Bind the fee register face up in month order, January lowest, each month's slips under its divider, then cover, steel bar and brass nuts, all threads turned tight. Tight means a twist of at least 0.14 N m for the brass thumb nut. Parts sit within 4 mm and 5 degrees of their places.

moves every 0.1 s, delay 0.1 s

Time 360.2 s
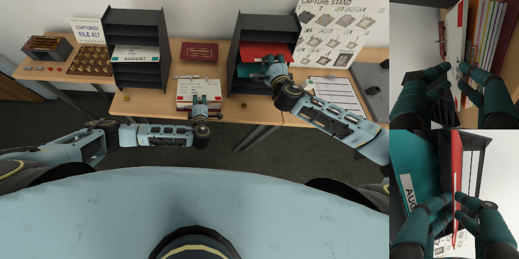C567 R575605368501519598500402519000t519494631i519507631m481507630r481494630e618574257 L504633342499534594500594466011t519515630i519487632m481487631r481514630e430600286 E504567

R490495448512504500500 L493493481i500498500m500499500
R489496449511504500500 L484489486t500500501r500500501
R482498452509503500500 L469486498501500500500i500499500r500501501
R472501457507502500500e496511494 L455484509m500499500
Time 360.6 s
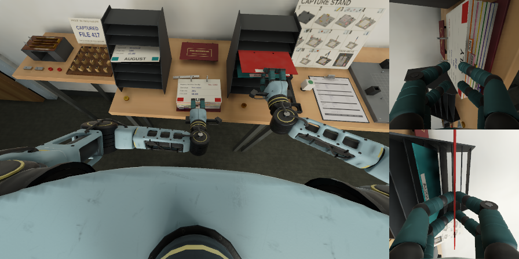C567 R571603351506506600500400506000t519495630i519507631m481507631r481494630e621574248 L501630336499534594500594466012t519514631i519486631m481486631r481514631e427601285 E504567

R457505470t500516492m500475485r500523486 L445484520502500500500
R445508483503500500500 L441484525502500500500e447472498
R437510492 L441485527503500500500e449469495
R434510495501499500500 L441485528e452467491
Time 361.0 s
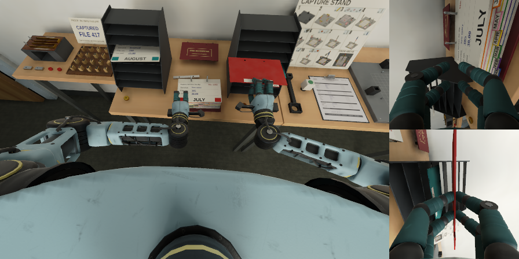C567 R557605342507501600501400501000t519495630i519507631m481507631r481494630e618581248 L483625343500533594500594467012t519514631i519486631m481486631r481515631e411594285 E504567

R434510493501498500500 L441486527503500500500e455467486
R434510492 L440485527e458465484
R435511491501498500500 L441486527502500500500
R435513494501498500500i500474484m500475484 L441485528502500500500
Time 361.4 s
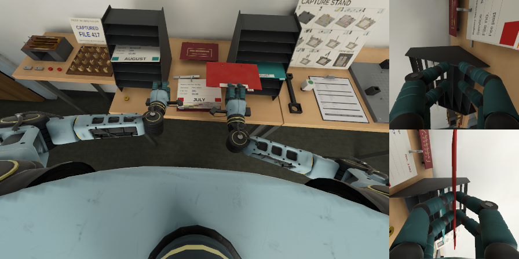C567 R534609339506500600501400500000t519495630i519507631m481507631r481494630e603597254 L463620353500530595500595470012t519514631i519486631m481486631r481515631e395582280 E504567

R437517500501498500500e447526516 L442486528502500500500
R441521507501498500500e447519517 L443485529
R451524515e453512517 L449487530
R462526520500498500500 L457489530501500500500
